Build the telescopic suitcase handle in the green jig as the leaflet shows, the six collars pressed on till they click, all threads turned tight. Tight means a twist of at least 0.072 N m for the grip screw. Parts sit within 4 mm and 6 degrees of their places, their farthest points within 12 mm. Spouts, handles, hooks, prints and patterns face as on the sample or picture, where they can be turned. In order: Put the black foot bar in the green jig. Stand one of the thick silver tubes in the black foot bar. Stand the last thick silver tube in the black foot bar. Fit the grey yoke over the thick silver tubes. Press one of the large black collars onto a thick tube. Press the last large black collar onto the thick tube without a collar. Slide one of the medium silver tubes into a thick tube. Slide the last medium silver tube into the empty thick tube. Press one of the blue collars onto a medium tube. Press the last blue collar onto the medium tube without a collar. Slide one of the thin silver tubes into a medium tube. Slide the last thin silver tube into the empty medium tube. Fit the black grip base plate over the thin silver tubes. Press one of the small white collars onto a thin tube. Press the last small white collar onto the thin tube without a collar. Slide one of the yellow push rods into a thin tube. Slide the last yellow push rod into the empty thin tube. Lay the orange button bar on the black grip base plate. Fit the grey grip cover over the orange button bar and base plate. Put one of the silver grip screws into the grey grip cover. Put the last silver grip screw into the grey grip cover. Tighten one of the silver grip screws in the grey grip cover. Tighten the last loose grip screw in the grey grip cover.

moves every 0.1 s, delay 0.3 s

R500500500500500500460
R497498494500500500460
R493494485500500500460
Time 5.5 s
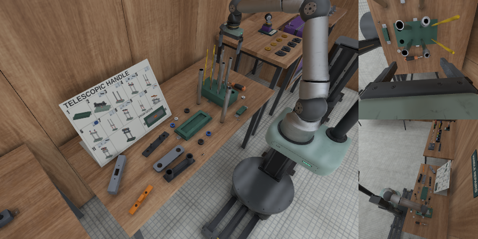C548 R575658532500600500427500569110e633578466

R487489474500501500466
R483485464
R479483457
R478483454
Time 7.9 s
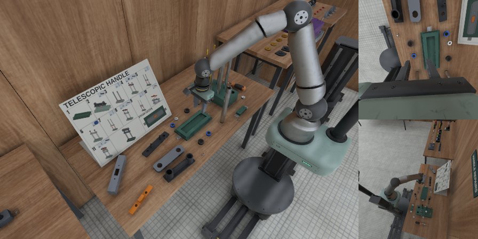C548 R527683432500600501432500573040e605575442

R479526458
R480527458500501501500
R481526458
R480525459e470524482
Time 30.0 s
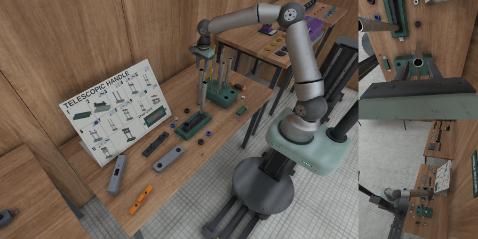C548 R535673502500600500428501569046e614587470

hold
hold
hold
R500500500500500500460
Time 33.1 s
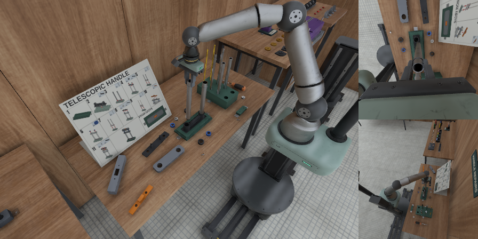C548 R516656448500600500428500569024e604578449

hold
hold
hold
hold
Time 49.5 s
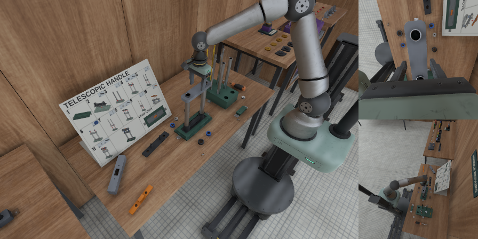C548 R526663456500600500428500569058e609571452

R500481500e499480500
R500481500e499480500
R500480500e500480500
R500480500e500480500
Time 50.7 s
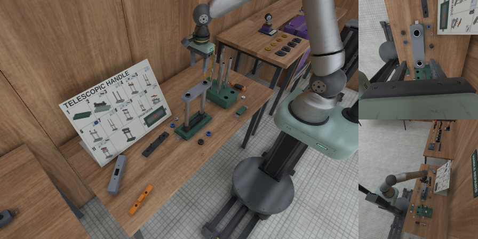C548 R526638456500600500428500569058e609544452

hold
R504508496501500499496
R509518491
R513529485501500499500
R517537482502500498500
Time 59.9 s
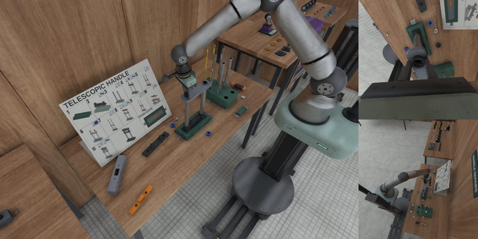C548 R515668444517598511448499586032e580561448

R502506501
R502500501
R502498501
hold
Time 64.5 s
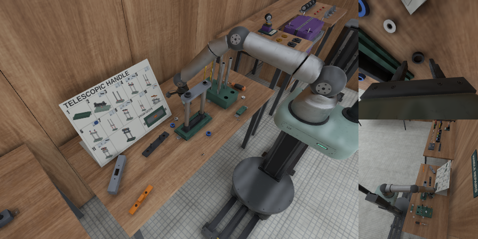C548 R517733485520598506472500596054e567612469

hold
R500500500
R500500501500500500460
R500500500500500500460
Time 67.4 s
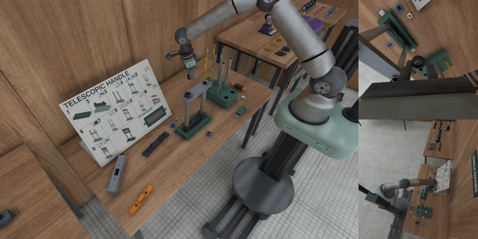C548 R521667479520598506472500596033e585567463

R512500482e507491493
R505503491
hold
hold
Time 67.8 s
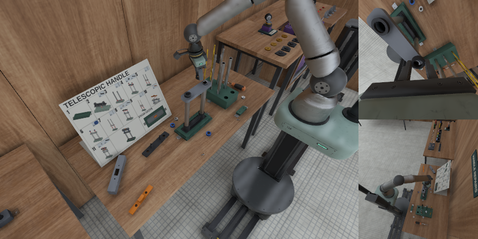C548 R530659467520598506472500596033e594554456

R500500501
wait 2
R506503502
R513507503
R517509504
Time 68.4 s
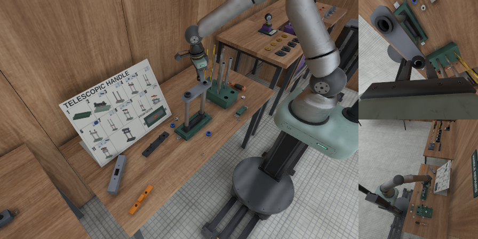C548 R531660465520598506472500596033e595553455

R515509504
R510509503
R504509501
R501508500
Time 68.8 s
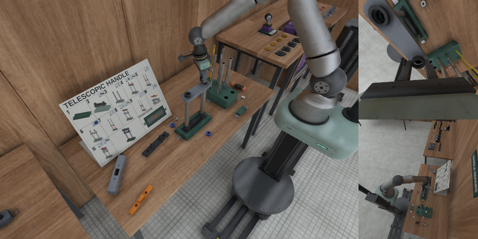C548 R535662467520598506472500596033e597552455

R500507500
R500504500
hold
hold
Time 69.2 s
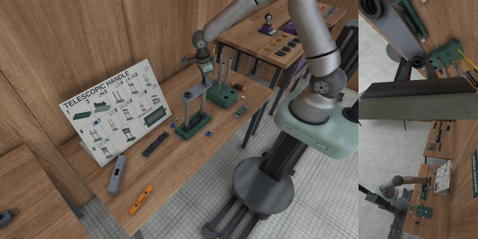C548 R538666467520598506472500596033e597552456

R500503500
R500506500
R500507500
R500510500
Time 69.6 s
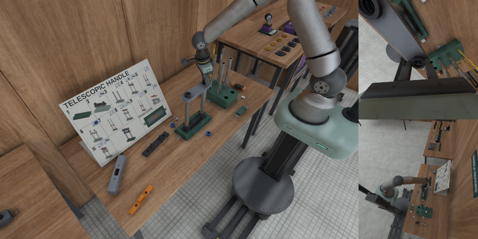C548 R538667467520598506472500596033e596553456

R500512500
R500514500
R501514500
R501512500500500500500
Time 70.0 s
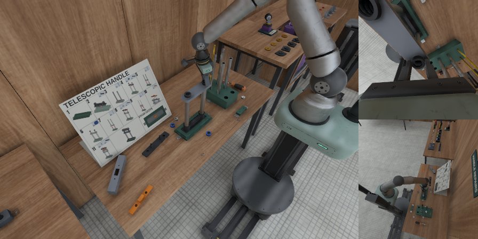C548 R538668468520598506472500596033e596553456

R501506499
R501500499
R501498500
hold
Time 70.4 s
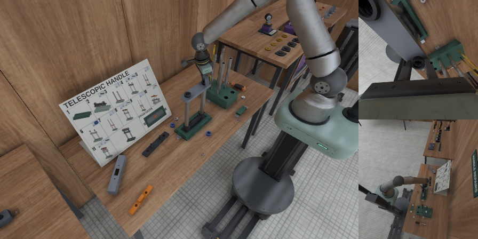C548 R537668468520598506472500596032e595554457

R500499500
hold
R500499500500500500510
R500500500500500500509
hold
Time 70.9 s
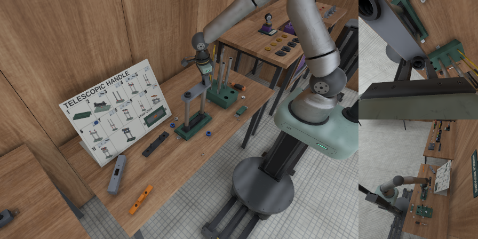C548 R538668468520598506472500596032e596553456

hold
hold
hold
R500490500
R502481502
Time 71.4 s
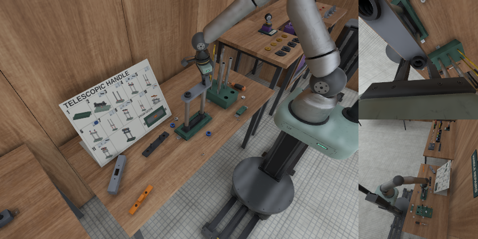C548 R538668468520598506472500596041e596553456

R509479512500502501500e518490501
R517483524499505503500
R523488533499506505500
R525491536499507505500
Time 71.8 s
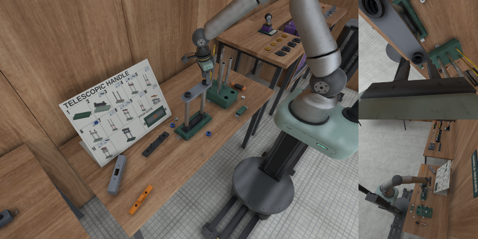C548 R538663468519598506472499596041e598551455

R526493538499507505500
R527494539499507506500
R527493538499507506500e526495509
R527493538499507505500e525497509
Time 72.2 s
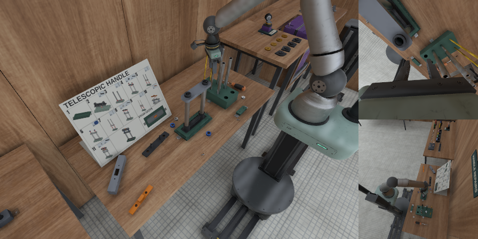C548 R548657483513599503482499598041e609546457

R525494537500507505500e522498508
R523495533500506505500
R516503523500504504500
R508510512
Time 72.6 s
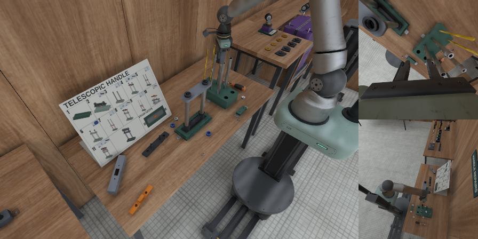C548 R560655500505600501493500600041e620544461

R503509504500501500500
hold
hold
R499500500
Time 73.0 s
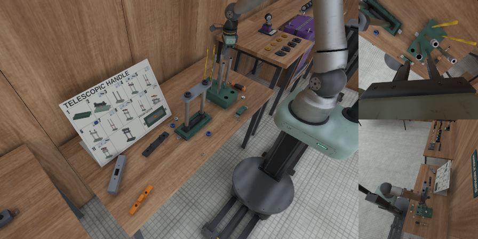C548 R566656509500600500498500600041e625545464

hold
hold
R500511500
R500521500
R500524500
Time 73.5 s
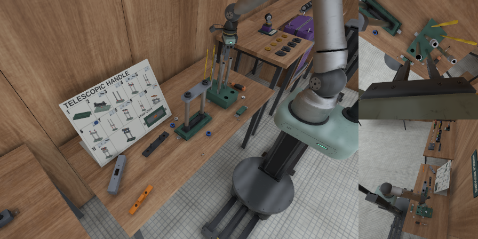C548 R566657509500600500498500600041e625545464

R500521500
R500519500
R500516500
R500509500
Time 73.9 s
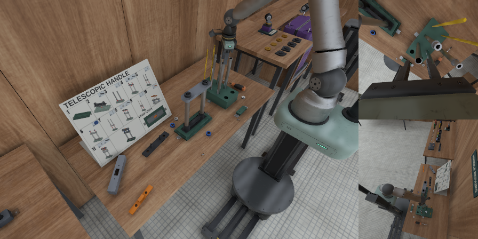C548 R566664509500600500498500600041e623548467

hold
hold
hold
R500500500500500500460
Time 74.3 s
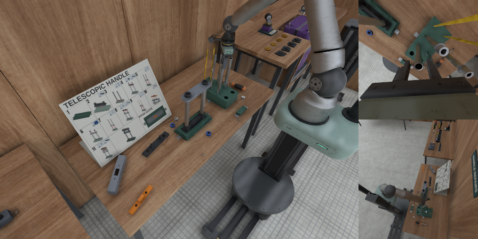C548 R566670509500600500498500600041e620550470

hold
hold
hold
hold
hold
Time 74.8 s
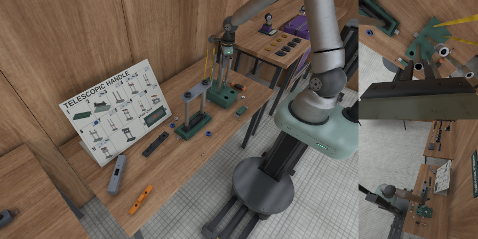C548 R566670509500600500498500600019e620550470

R500490500
R500479500
R501470500
R500467500
R500465500e511489488
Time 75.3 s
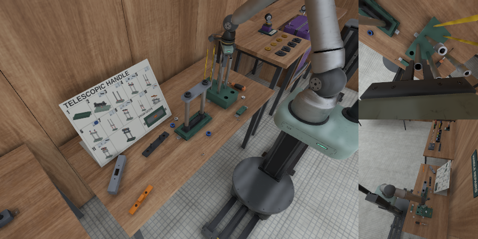C548 R566667509500600500498500600019e621550469

R499465499
R497464496
R492461490
R487459483
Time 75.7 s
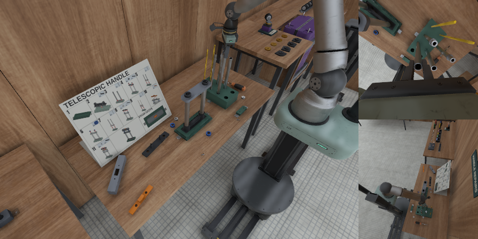C548 R566651509500600500498500600019e626543462

R484459477
R482458474
R482458474
R482458475
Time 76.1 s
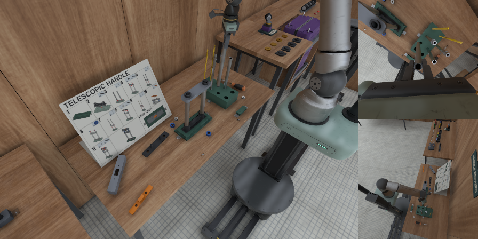C548 R562635503500600500498500600019e627539455

R482459475e501495486
R482459475
R483459476
R481460473
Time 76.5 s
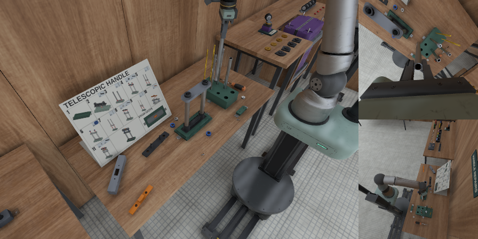C548 R554617492500600501498499600019e627535445

R480463472
R477475468
R476489466
R481503475
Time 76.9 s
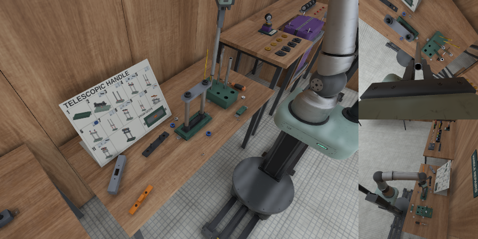C548 R546599480500600500498500600019e627533439

R490511486
R497509495
hold
R500500500
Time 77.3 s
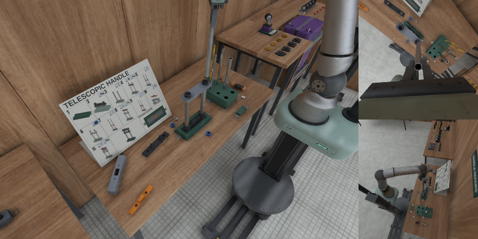C548 R537596468500600501498499600019e623533437

hold
hold
R499505501
R499510501
R500510501
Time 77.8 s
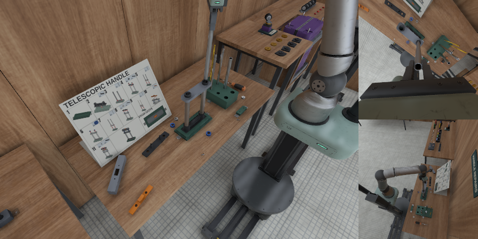C548 R537597467500600500498500600019e622534437

R500508500
R500507500
R500507500e500501505
R500504500
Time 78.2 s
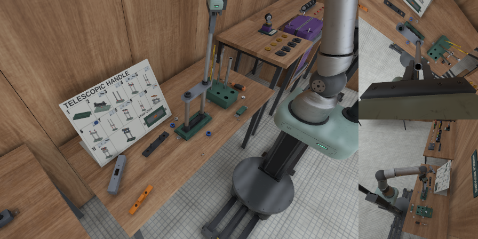C548 R537601467500600500498500600019e622534438

hold
hold
R500511500
R500524500
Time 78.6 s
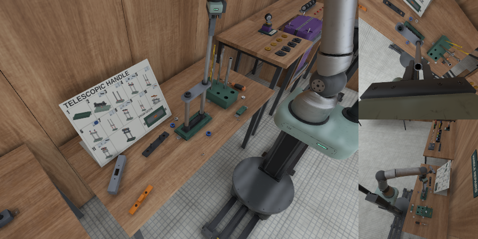C548 R537603468500600500498500600019e622534439

R500534500
R500540500
R500544500
R500544500
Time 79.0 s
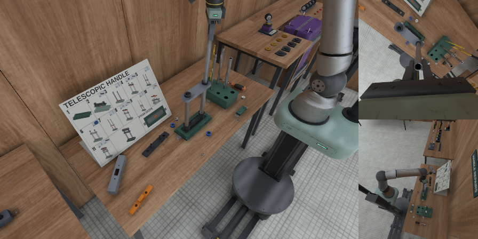C548 R537612467500600500498500600019e621535440

R500544500e490509516
R500544500
R500544500
R500543499
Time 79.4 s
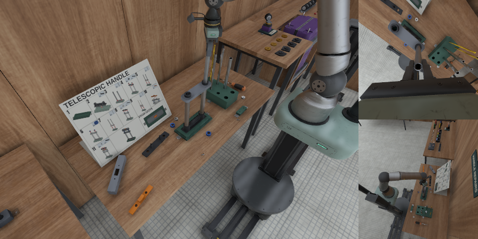C548 R537630467500600500498500600019e618537444

R500542500
R501540501
R500531500
R500522499
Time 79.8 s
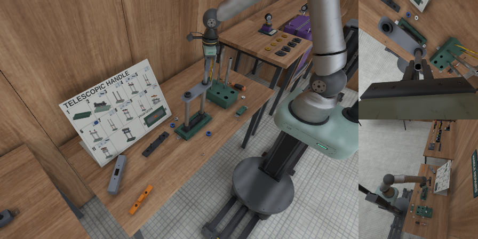C548 R537649467500600500498500600019e612541450

R500517500e494508509
R500513500
R500508500
hold
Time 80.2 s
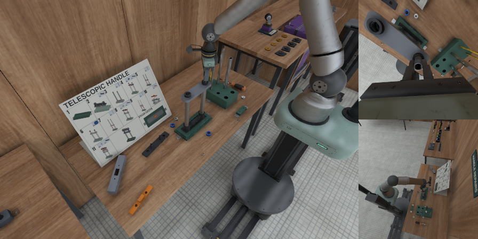C548 R537662467500600500498500600019e606546455

hold
hold
R500500500499500500510
R500500500500500500509
hold
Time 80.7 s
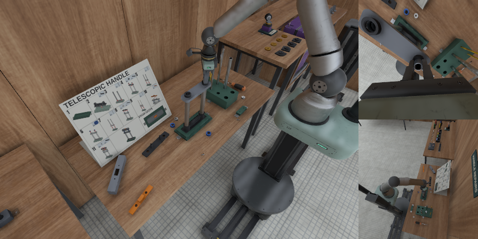C548 R537665467500600500498500600019e605548457

hold
hold
hold
R500489500499500500513
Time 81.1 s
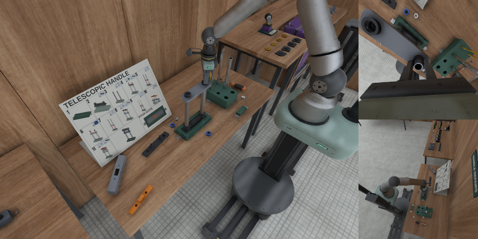C548 R537665467500600500498500600028e605548457

R502479502
R511476513500502500500
R519479525500504500500
R526485535500505500500
R531491540500505500500
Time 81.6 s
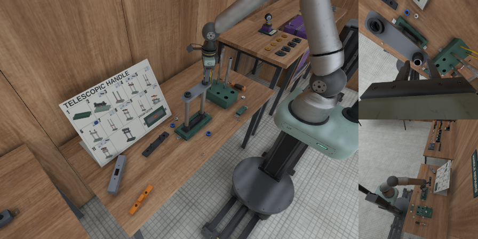C548 R539658469500600500499500600041e609545455

R532496542500505500500e520498509
R532498542500506500500e518500511
R532500542500506499500e516501510
R532500541501506500500e515502510
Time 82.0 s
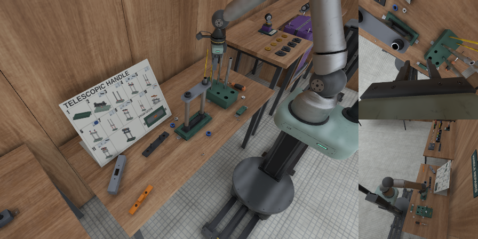C548 R549653484500600500506500600041e617542455

R532500542501506500500
R532500542500506500500
R531501540500505500500
R528502537500505500500
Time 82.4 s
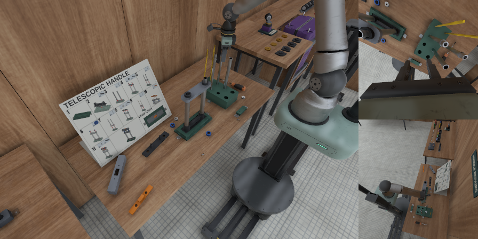C548 R563653502500600500515500599041e624542460

R520507526500504500500
R511512514
R504509505
R501503501
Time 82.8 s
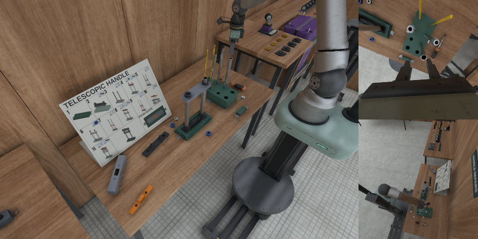C548 R576653519500600500523500597041e629545465

hold
hold
R499510500e500505507
R500521501500501500500
R500524501
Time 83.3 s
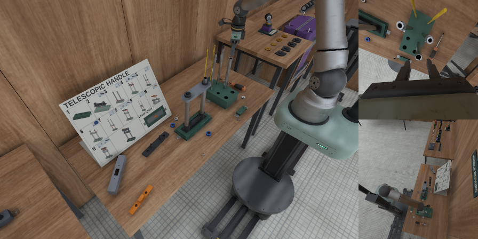C548 R578657521500600500523500597041e630546468

R500521500
R500519499
R500517500
R500510500
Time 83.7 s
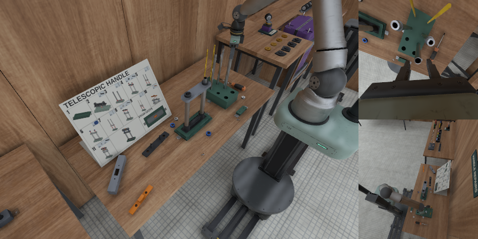C548 R578664522500600500524500597041e629549472

hold
hold
R500500500500500500460
hold
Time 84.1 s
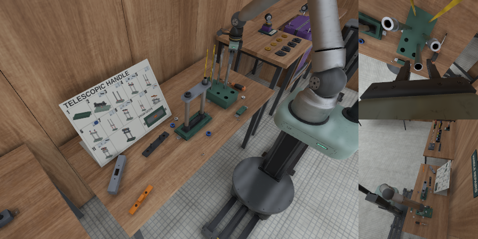C548 R578670522500600500524500597041e627552475

hold
hold
hold
hold
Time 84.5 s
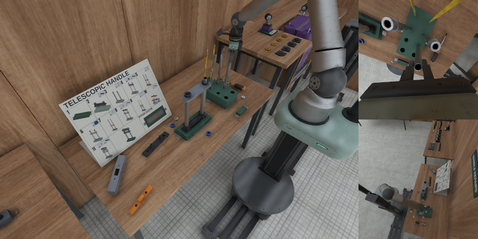C548 R578670522500600500524500597019e627552475

R500488500
R500476500
R500468500
R500466500
R500464500e509488486
R499464499
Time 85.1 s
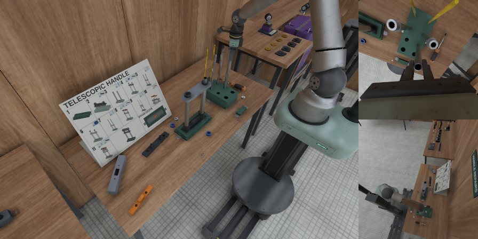C548 R578665522500600500524500597019e628550472

R491466493
R479468484
R469470478
R465472474
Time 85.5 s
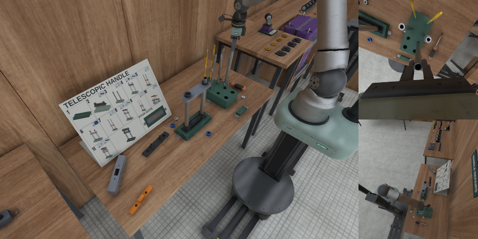C548 R578650521500600500524500597019e632544466

R462473471
R462472471e489497489
R462473472e489499492
R463473472e487499493
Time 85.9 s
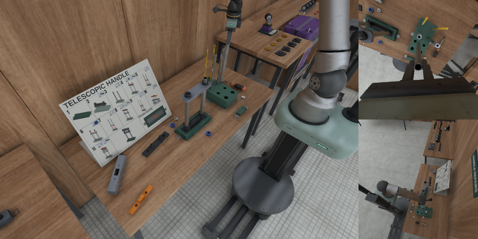C548 R566636512500600500524500597019e628540458

R462473471e486500493
R462473471e484502494
R462473472e482504496
R462472472e481505497
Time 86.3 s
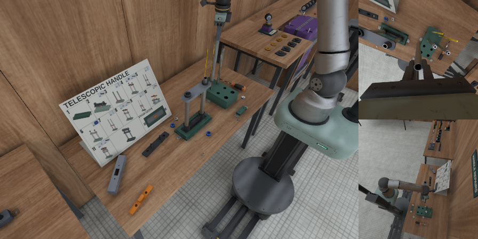C548 R549624500500600500524500597019e623539454

R463473471e479506497
R464474469e478506495
R467475464e480505493
R473477459
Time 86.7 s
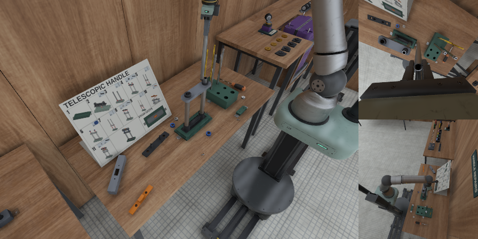C548 R533612487500600500524500597019e615541451

R481481454
R487485450
R492487449
R495490452
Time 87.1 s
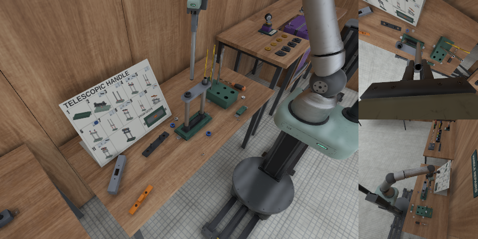C548 R518600469500600500524500597019e605543446

R497500465
R498509480
R500508492
R500502498
